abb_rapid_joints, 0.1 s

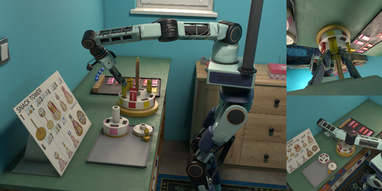R joints -49 82 -67 46 45 107 139, 517 206 931, -39 -42 -82, 72 -69 0, 35. Torso joints 398. Base. Camera 26 1716 1518, 22 -90 -39, -97 -25 2
MoveAbsJ [-49.2,81.7,-66.6,46.2,44.8,106.6,139.3], vmax, fine, tool0;
g_MoveTo 35.0;
Set_torso [397.8];
Set_base [0.0,0.0,0.0];

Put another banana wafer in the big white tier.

MoveAbsJ [-49.2,82.9,-65.9,46.6,45.3,105.0,139.6], vmax, fine, tool0;
g_MoveTo 31.3;
Set_base [0.0,-0.1,0.0];
